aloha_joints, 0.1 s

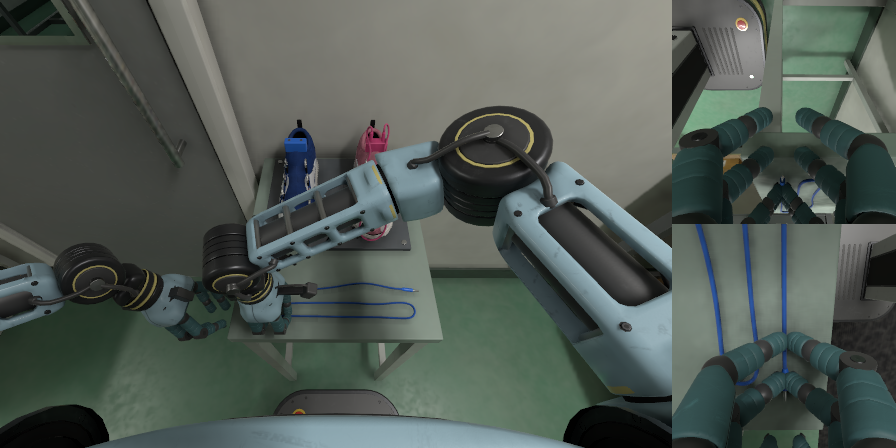R joints 92 -12 -111 93 -89 74 105, 301 111 837, 0 -9 -100, -100 1 0, 0, tips 18 -4 131, 19 9 131, -19 6 129, -19 -5 129. L joints 67 92 -101 134 -92 48 34, 302 235 821, 0 -44 -90, 100 0 1, 17, tips 19 17 131, 19 -17 131, -19 -16 131, -19 17 131. Torso joints 681. Base. Head 0 55. Camera 140 2 1371, 56 0 -83, 0 -100 0
[1.168, 1.613, -1.763, 2.339, -1.600, 0.832, 0.590, 0.15, 0.019, 0.017, 0.131, 0.019, -0.017, 0.131, -0.019, -0.016, 0.131, -0.019, 0.017, 0.131, 1.602, -0.211, -1.929, 1.625, -1.548, 1.292, 1.832, 0.00, 0.018, -0.004, 0.131, 0.019, 0.009, 0.131, -0.019, 0.006, 0.129, -0.019, -0.005, 0.129, 0.681, 0.000, 0.000, 0.000, 0.001, 0.959]

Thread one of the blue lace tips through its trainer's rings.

[1.168, 1.613, -1.763, 2.339, -1.599, 0.832, 0.589, 0.15, 0.019, 0.017, 0.131, 0.019, -0.017, 0.131, -0.019, -0.017, 0.131, -0.019, 0.017, 0.131, 1.584, -0.268, -1.923, 1.546, -1.539, 1.303, 1.812, 0.00, 0.018, 0.000, 0.130, 0.019, 0.005, 0.129, -0.019, 0.007, 0.129, -0.019, -0.007, 0.129, 0.681, 0.000, 0.000, 0.000, 0.001, 0.959]
